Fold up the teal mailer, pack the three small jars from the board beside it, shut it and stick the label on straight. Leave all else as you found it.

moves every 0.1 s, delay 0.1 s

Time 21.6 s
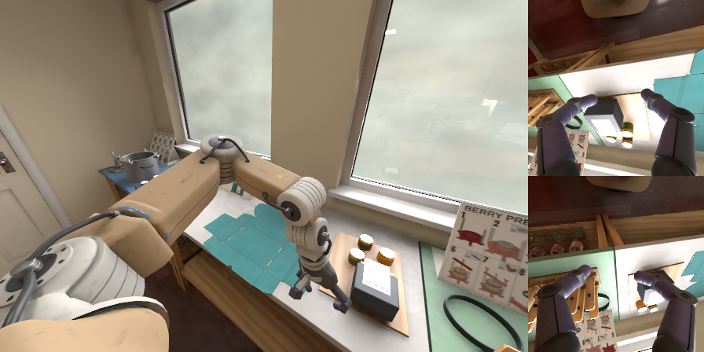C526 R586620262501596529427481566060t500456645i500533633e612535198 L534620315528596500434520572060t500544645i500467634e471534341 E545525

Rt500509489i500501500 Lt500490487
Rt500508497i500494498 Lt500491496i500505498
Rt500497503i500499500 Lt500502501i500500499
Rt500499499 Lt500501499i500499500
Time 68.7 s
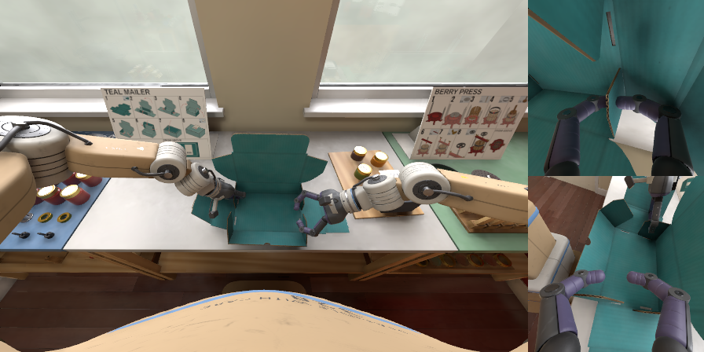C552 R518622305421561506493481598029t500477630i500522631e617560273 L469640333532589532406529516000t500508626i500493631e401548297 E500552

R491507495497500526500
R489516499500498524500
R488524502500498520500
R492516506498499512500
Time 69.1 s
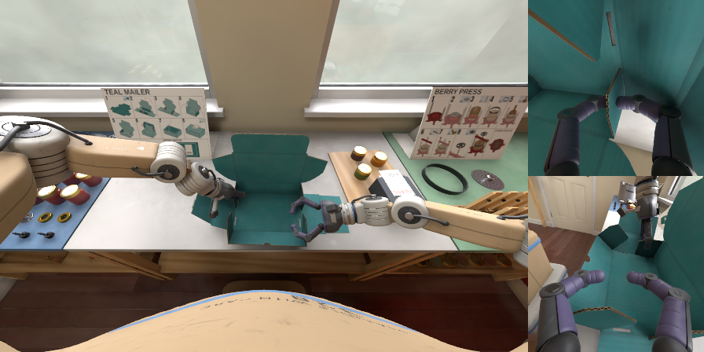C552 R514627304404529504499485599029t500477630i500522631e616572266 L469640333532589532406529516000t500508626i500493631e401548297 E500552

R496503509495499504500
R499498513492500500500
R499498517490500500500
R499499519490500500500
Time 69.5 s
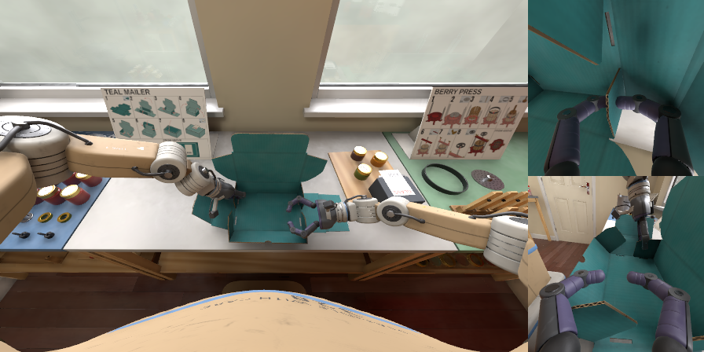C552 R513630309403522501499494600029t500477630i500522631e610577269 L469640333532589532406529516000t500508626i500492631e401548297 E500552

R499500520492500499500
R499501520
R499502519
R499503517
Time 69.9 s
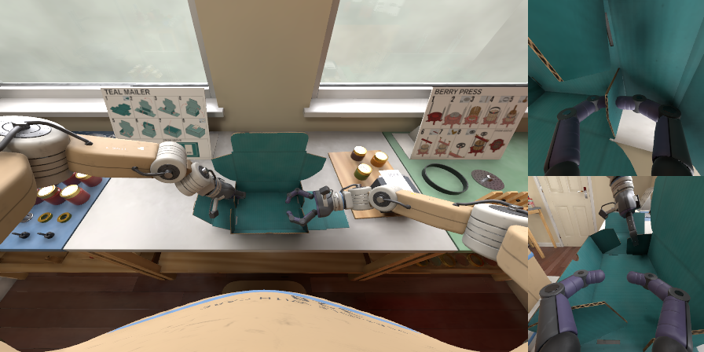C552 R513630318403523498499503600029t500477630i500522631e604577275 L469640333532589532405529515000t500508626i500492631e401548297 E500552

R499505514502500500500
R498506508
R496508501503500500500t500500499
R496511498
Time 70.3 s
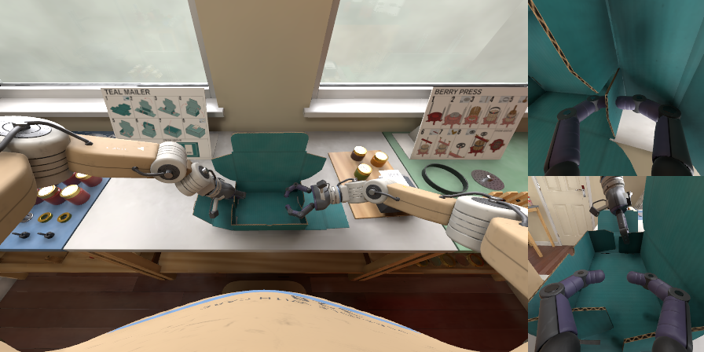C552 R512632323403523499499502600029t500477630i500522631e599577279 L469640333532589532406529515000t500508626i500492631e401548297 E500552

R497514497
R498513495
hold
Rt500500501
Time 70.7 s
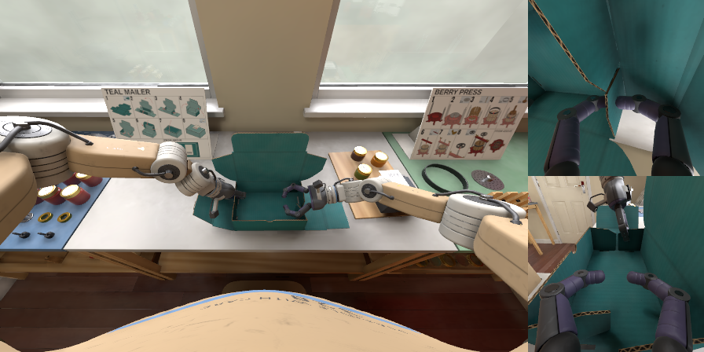C552 R511634324403526498499503600029t500477629i500522631e596577280 L469640333533589532406529515000t500507626i500492631e401548297 E500552

hold
Rt500500501
Lt500493498i500517489
L498505498t500498499i500507497
Lt500501500i500499500
L499506498t500504500i500498500
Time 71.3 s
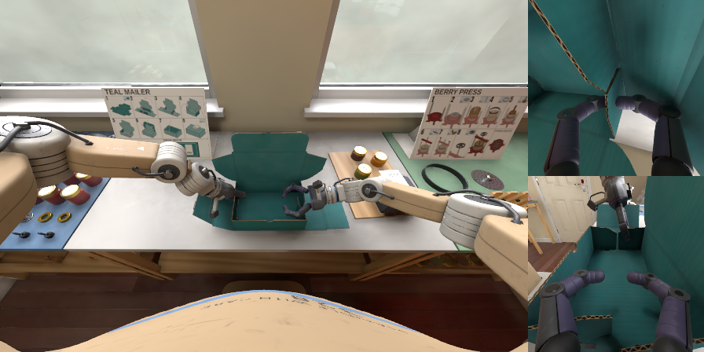C552 R511634324404526498499503600029t500477630i500522631e596577281 L469640333533589532406529515000t500507626i500492632e401548297 E500552

Lt500506502i500496500
Ri500501500 Lt500518503i500482499
L500494498500500501500t500523506i500478499
L501471496496497505500i500483499
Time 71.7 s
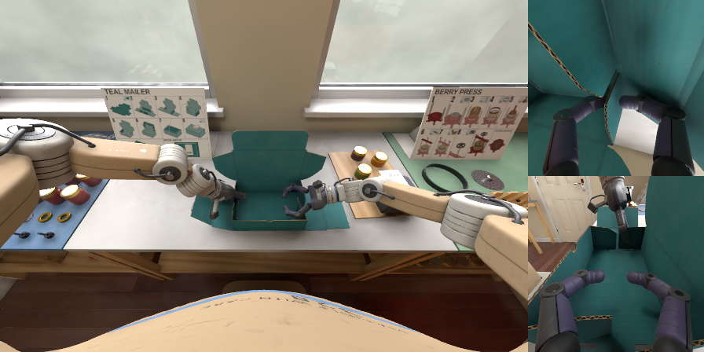C552 R511634324404527498499502600029t500477630i500523631e597577280 L469642333532589531406529516013t500515628i500486632e401549297 E500552

L499447493492493509500t500511502
L489439490491493509500t500501498e509451506
L476445489491496505500e489457496
Rt500500499 L459461489490499495500e455477481
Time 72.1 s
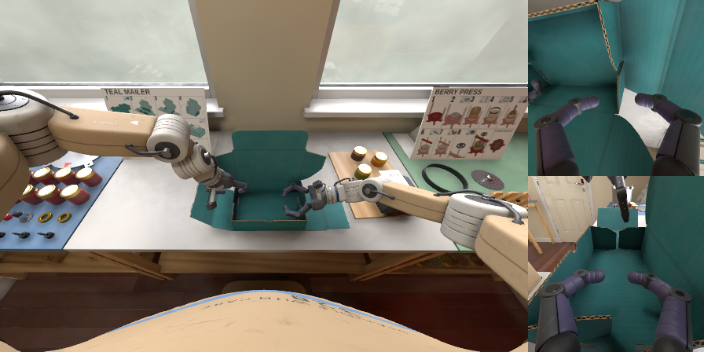C552 R511634324404526498499502600030t500477630i500523631e596577280 L467624330522594525402521507048t500534631i500469631e404535299 E500552

Ri500499499 L445475490490502486500t500499500e430495465
L441494492490503480500e428512456
Ri500499500e496508497 L443508494490503475500e441523454
L454521496491502473500e463529463
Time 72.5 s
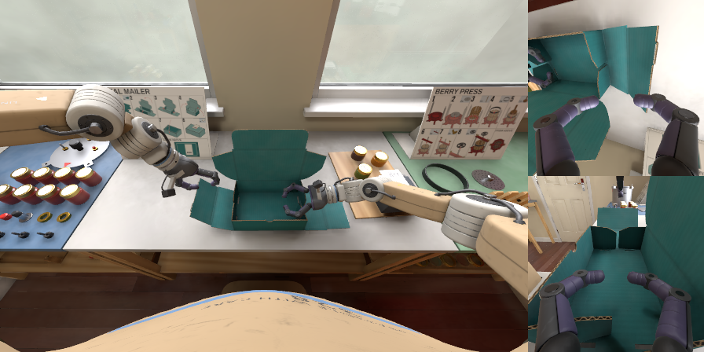C552 R511633324404527498499502600030t500477630i500523630e597577280 L447612326538592512408538504046t500532630i500469631e379530285 E500552

L465531498493501473500
L481545498495501476500
Rt500501501 L499550498498501482500
L516534498499500488500
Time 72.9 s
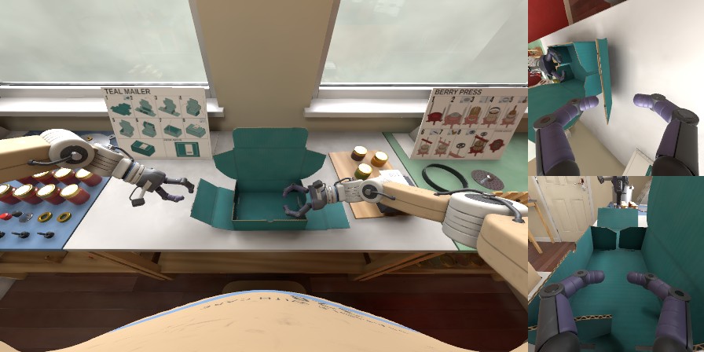C552 R511633324404527498499502600029t500477629i500522630e598576281 L432627325571571501429571500046t500532630i500469631e370546276 E500552

L527510498500499493500
L533490499
L536480498500500500500i500502500
L537476499i500501500
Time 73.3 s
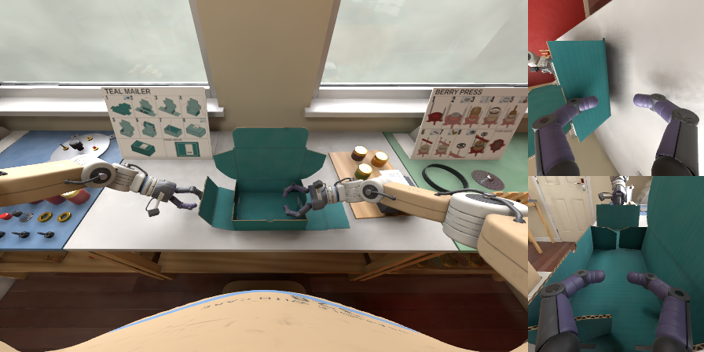C552 R511633324404527498499502600029t500477630i500522630e598576281 L441634324579561500439579500047t500532630i500468631e374555277 E500552

L537478499
L536483500
L536488500500500502500e513496513
Rt500500499 L531490500503500511500e515487517
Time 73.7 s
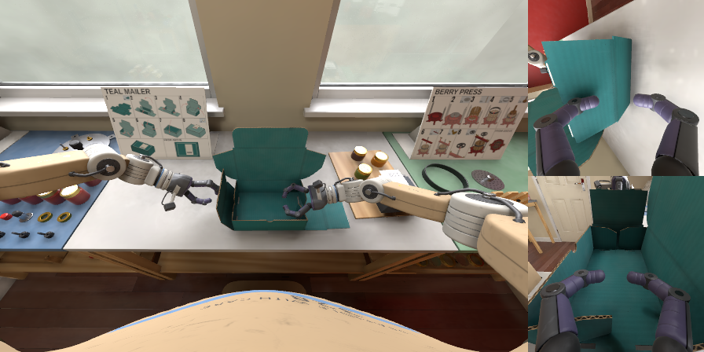C552 R511633324404527498499502600029t500477630i500522630e597576281 L456625324579562500438579500046t500532630i500469631e376553280 E500552

L525491499506499520500e519479521
L522496499508498526500
L521501499510498527500i500499500
L519506498512497528500
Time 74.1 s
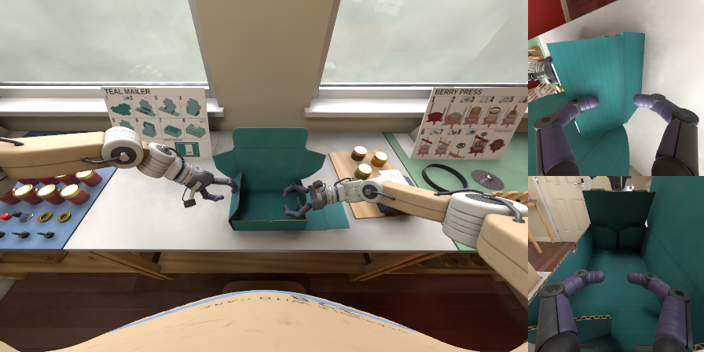C552 R511634324404527498499502600029t500477630i500522630e597577281 L468623325561579506421561504045t500532630i500469631e384546289 E500552

L516510497512495528500
L513514496512494528500
L508516496511494525500i500498501
Rt500500501 L504510497507496515500
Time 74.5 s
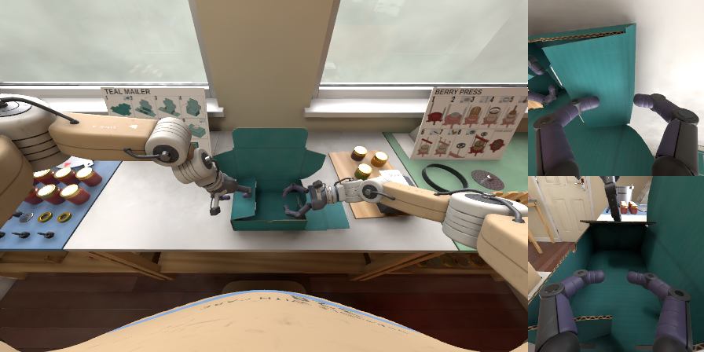C552 R511634324404527498499502600029t500477630i500522630e597576281 L473628325524594525403523505045t500532630i500470629e408540300 E500552

L501504498i500497502
hold
Li500497502
Ri500501501 Li500497502
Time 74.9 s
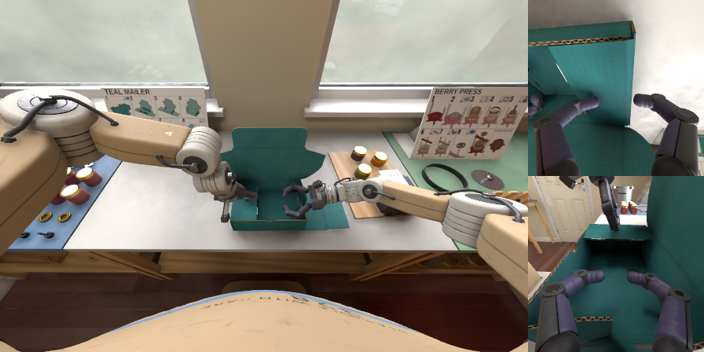C552 R511634324404527498499502600029t500477630i500522630e597576281 L474630324511594531401511503045t500532630i500470630e418540302 E500552

Rt500501500
L500503498500499502500t500497500i500503502
L499511497504498506500i500504501
L498520497508496510500t500494500i500504501
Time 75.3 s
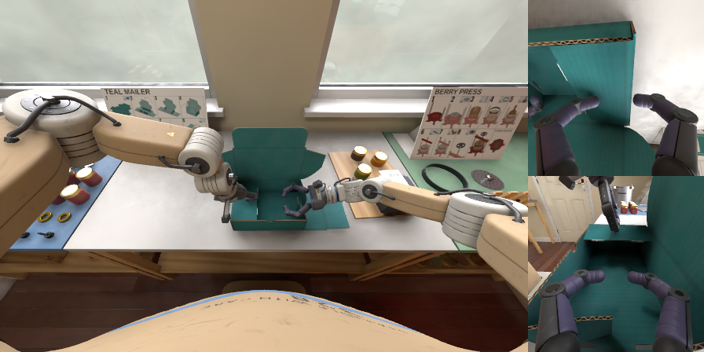C552 R511634324404527498499502600030t500477630i500523631e597576281 L474631324509594533400509502043t500530630i500470630e419540302 E500552

Ri500500499 L498524497510497508500t500499500i500505501e530517498
Rt500500499i500499499 L498523497509499503500i500500501e516518497
L496522498506500501500t500497499i500504499e506517497
L495519499503500500500
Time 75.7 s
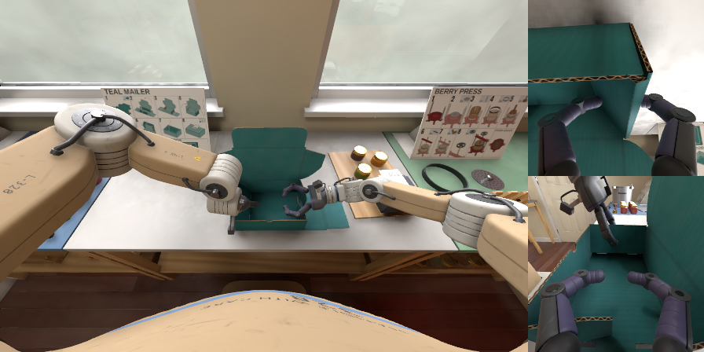C552 R511633324404527498499502600029t500477630i500523631e597576281 L473640324500589545400500500039t500529630i500473630e429546301 E500552

L495514499t500496499i500505499
L495510498t500497499i500505499
Rt500501500 L495506499t500497499i500505499
L495503499t500497499i500506498
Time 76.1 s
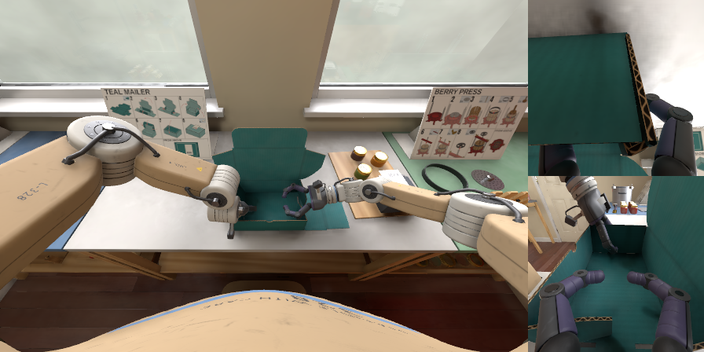C552 R511634324404527498499502600029t500477630i500523631e597576281 L471646324500588547400500500030t500524629i500477629e429551300 E500552

Lt500497500i500506499
Lt500496499i500507498
Lt500496499i500507498
R500499499500500500500t500500501 Lt500495499i500508497
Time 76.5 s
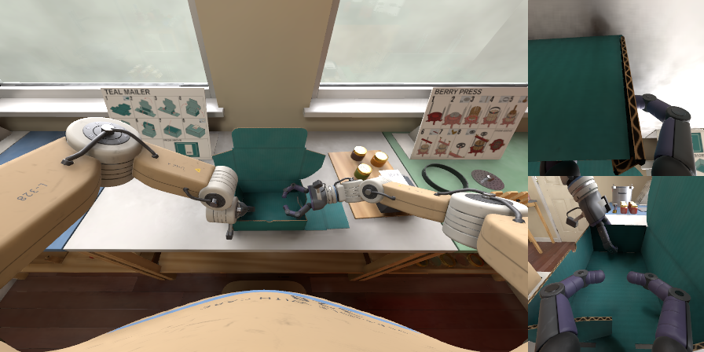C552 R511634324404527498499502600029t500477630i500523631e597576281 L470646324500588547400500500021t500520628i500482629e428551300 E500552

Lt500495499i500508497
Lt500495499i500508497
Lt500494498i500508497
R499500497 Lt500493498i500508497
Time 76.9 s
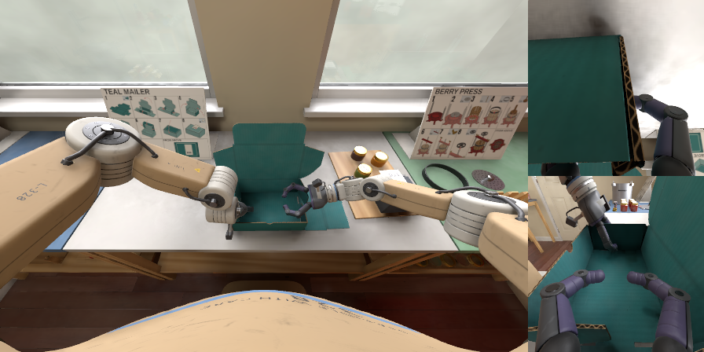C552 R511633324404528498499504600029t500477631i500522630e597575281 L470646324500588547400500500012t500516628i500487627e428551300 E500552

Lt500492498i500508498
Lt500492497i500508497
Lt500492497i500509497
R500501497502500502500t500501499 Lt500491496i500511495
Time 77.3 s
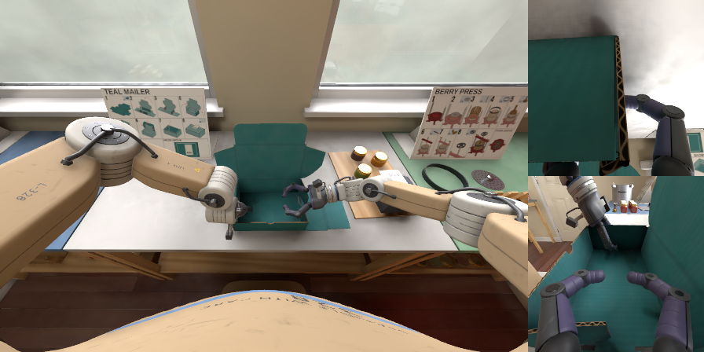C552 R511633324404528498499503600029t500477631i500522630e597576281 L470646324500588547400500500005t500512628i500491627e428551300 E500552

R500505495503500504500 L499498499t500490495i500512494
R500508493503501505500 L497498499t500489494i500513493
Lt500489494i500514493
Rt500499500 L496499500t500492496i500511495
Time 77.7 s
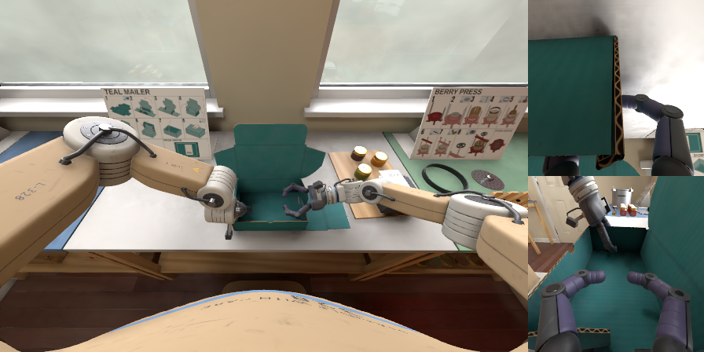C552 R511634324403525499499501600028t500478630i500522630e597577280 L470646324501588547400501500004t500511629i500490629e427551300 E500552

R501506495501500503500
L496499500t500493496
Lt500492495i500513493
Lt500491494i500516491
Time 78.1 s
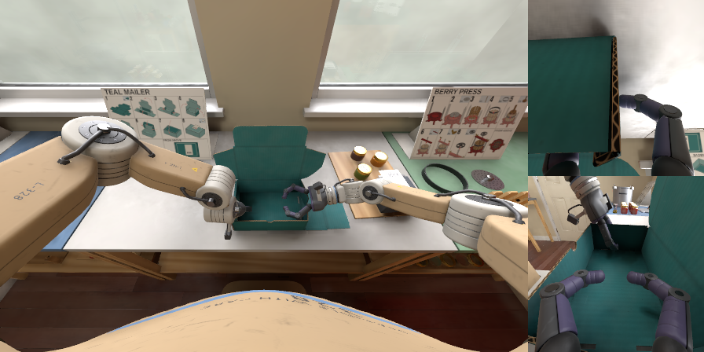C552 R511634323404526498498500600029t500477630i500522630e597577280 L469646324501588547400501500004t500510629i500489630e426551300 E500552

Lt500490493i500518489
Lt500488491i500520487
hold
Rt500500501
R499502497 L497500500501499501500t500490493i500518490
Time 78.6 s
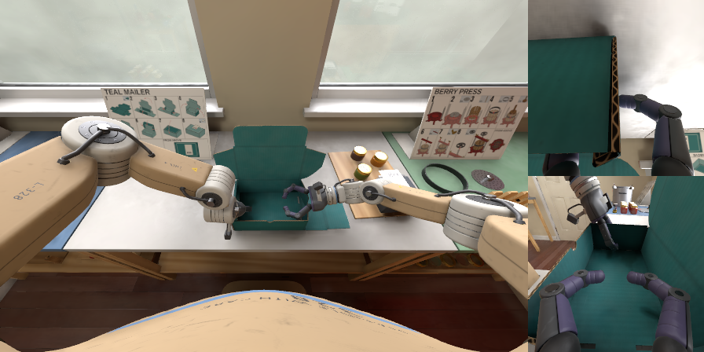C552 R511634323404526499499500600029t500477630i500522630e597577280 L469646324501588547400501500004t500510629i500489630e426551300 E500552

R498496500 L499500500502498503500t500492494i500515491
R496492502500501505500i500501500 L501500499503498504500t500493495i500513493
R489493501 L501501499503499503500t500494495i500511494
R486494499 L500503498504499501500t500494496i500510496
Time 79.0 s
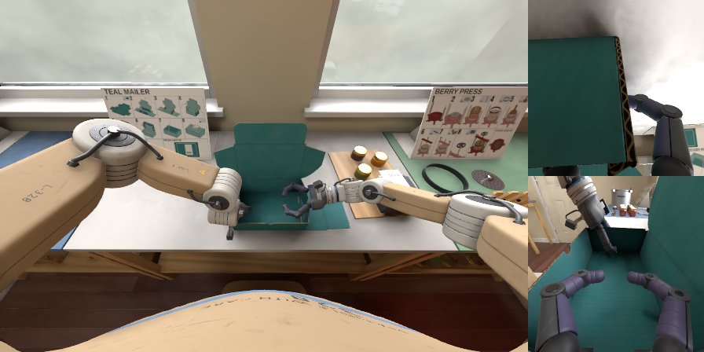C552 R510632324403524499499500600029t500477631i500523631e597577280 L470646324496587549400497498004t500511629i500490629e430552300 E500552

R492484498i500499500 L500507498508500500500i500509496
R504475498501500498500t500500499i500499500 L499510498509500500500i500508497
R517478499501500491500 L499509497506500500500t500494498
R524484499500500486500 L499509497
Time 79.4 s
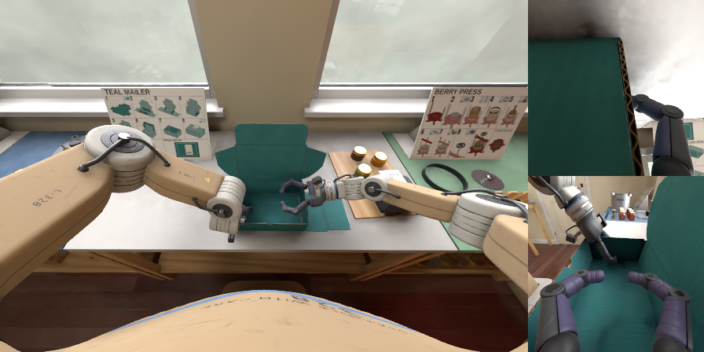C552 R509626324403526500500499600029t500477630i500522631e599576280 L470646325496583556400497498005t500511628i500490629e432555299 E500552

R526487499500500483500 Lt500495499
R523489499500500484500
R513493499
R504497499500499497500 Li500507497
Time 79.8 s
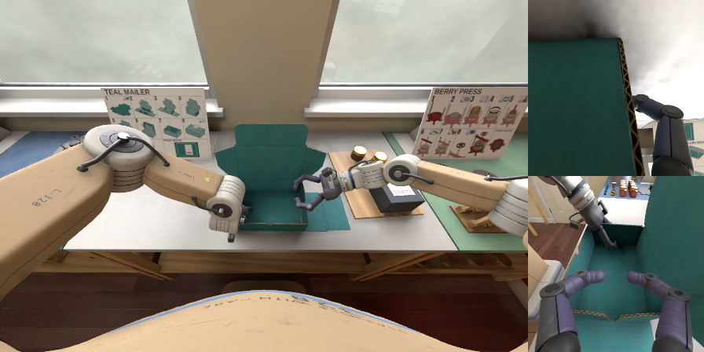C552 R520622325411546501500499600029t500477630i500522630e609564279 L470646325496583555400497498005t500511628i500490629e432554299 E500552

R499499499
hold
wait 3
R498498499
hold
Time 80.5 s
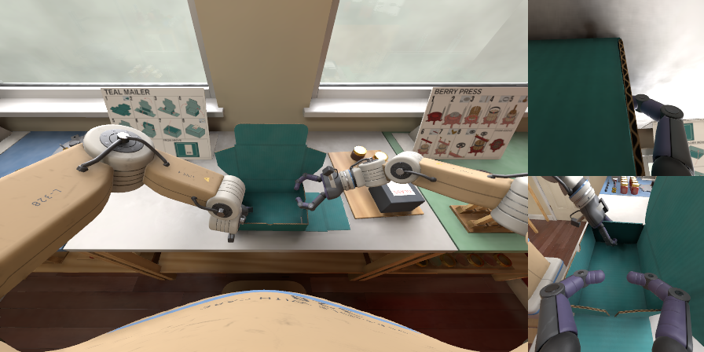C552 R520622324412547500499499600029t500477630i500522630e609563280 L470646325496583555400497498005t500512628i500490629e432554299 E500552

hold
L498503498498498502500
L498499498493497504500
L499499498
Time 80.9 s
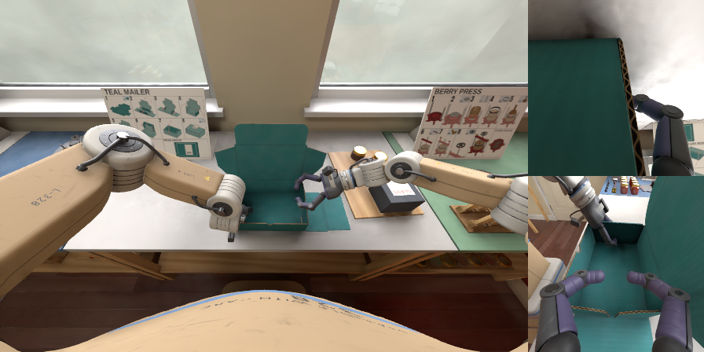C552 R520622324412547500499499600029t500477630i500522630e609563280 L470646325495585552400496497005t500511629i500490629e432554299 E500552

L499501498504500501500
L499506498509500501500t500496498i500506497
L499510498511500501500i500507497
L499509497508500500500
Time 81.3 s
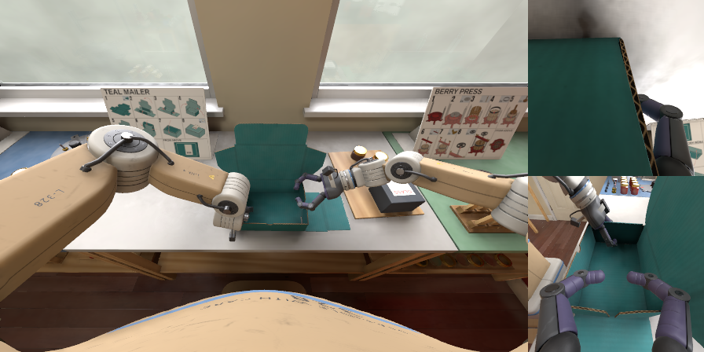C552 R520621324412547500499499600029t500477630i500522630e610563279 L470647325492584554400493495005t500511629i500490629e435555298 E500552

Lt500495498
hold
hold
L498498498494503495500
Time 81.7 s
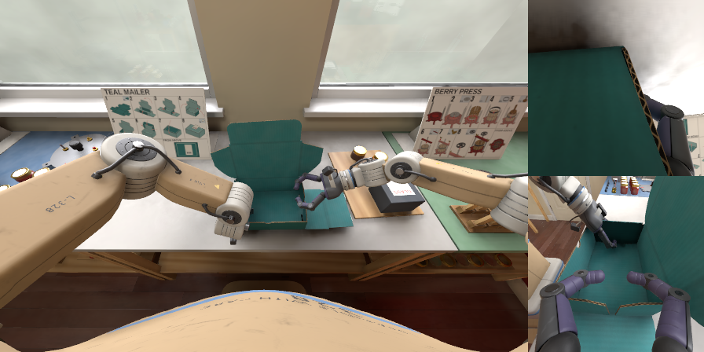C552 R520622324412547500499499600029t500477630i500522630e609563280 L470648325491581558400493495006t500513629i500490629e436558298 E500552

L498493499489505492500e468478510
L499493500494504493500
L500498498501502497500
L500504498507501499500
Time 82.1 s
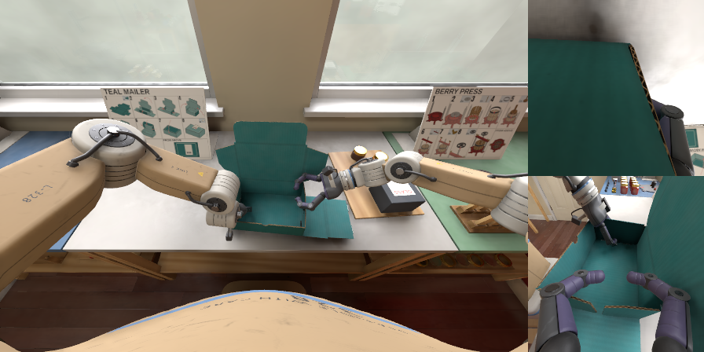C552 R520621324412547500499499600029t500477630i500522630e610563279 L470646324499587550400499499006t500513630i500490630e429552300 E500552

Ri500501500 L500507498510500499500t500496498i500504498
L499505498508500499500i500503498
hold
L499504498t500495498i500504498
